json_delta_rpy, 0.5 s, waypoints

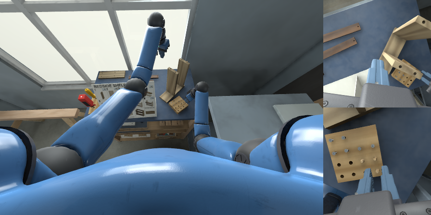R 541 -227 946, 22 15 -96, 58 -82 0, 18. L 730 -34 1214, 28 -15 -95, -49 -87 -1, 0. Base. Head -2 62. Camera 95 -3 1677, 47 -2 -88, -4 -100 0

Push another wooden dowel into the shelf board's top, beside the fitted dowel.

{"right": {"position": {"x": -3.5, "y": 0.5, "z": -42.4}, "rotation": {"roll": -0.1, "pitch": 0.5, "yaw": 0.1}}, "left": {"position": {"x": 0.2, "y": 0.2, "z": -0.3}}, "base": {"forward": 0.2, "left": -0.1, "turn_left": 0.0}}
